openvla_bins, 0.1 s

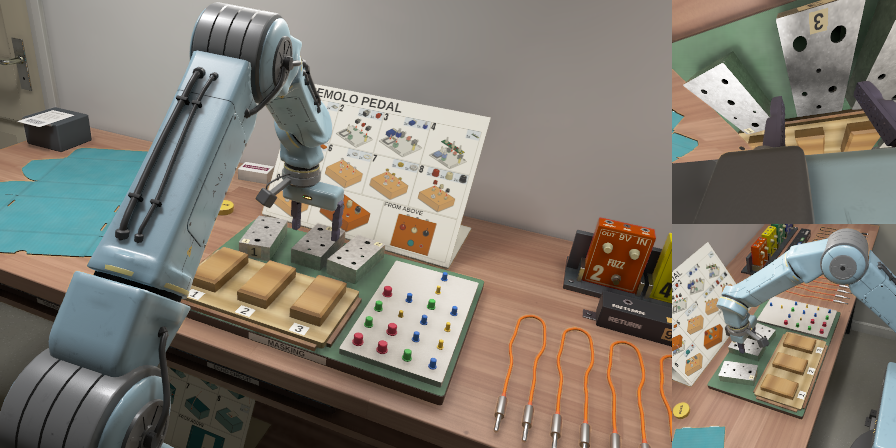R -69 -1 1058, -7 88 48, 91 26 -33, 69. Base. Camera 1441, 6 -88 -47

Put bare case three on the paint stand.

128 132 130 128 128 128 244 128 128 128
